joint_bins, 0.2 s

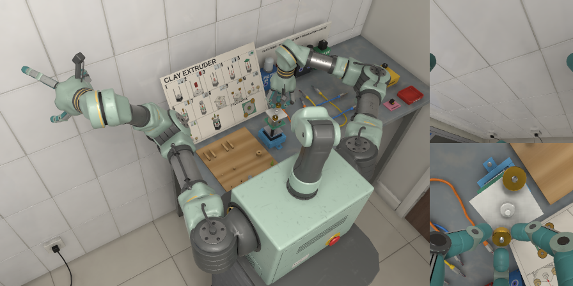R joints 78 60 -74 102 -135 118 159, 482 -360 175, 0 0 -100, 93 37 0, 25, tips 0 -20 147, 17 10 146, -18 10 147. L joints 83 -16 34 120 22 -144 102, 571 355 543, 91 24 -35, 25 -97 -2, 142, tips 0 82 147, 71 -41 147, -71 -41 147. Torso joints 448. Base. Camera -253 419 1236, 52 -35 -78, -54 -84 1

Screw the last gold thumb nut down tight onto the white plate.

137 129 117 127 136 122 67 44 128 128 128 128 128 128 128 128 128 128 128 128 128 128 128 128 255 128 128 128 128 128 128 128 128 128 128 128 128 128
